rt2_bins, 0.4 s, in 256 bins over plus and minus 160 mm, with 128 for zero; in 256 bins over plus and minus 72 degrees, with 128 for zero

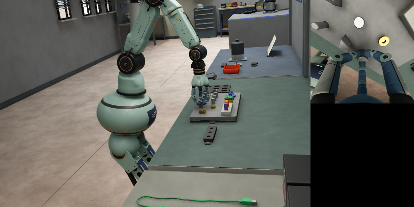R 351 -65 39, -1 0 -100, 18 -98 0, 12, tips 0 -14 145, 12 7 146, -12 7 147. Base. Camera 627 -1763 572, -28 92 -29, 96 26 -11

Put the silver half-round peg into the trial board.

0 128 128 124 128 128 128 255 129 124 130 135 131 132 120 132 133 128 128 128
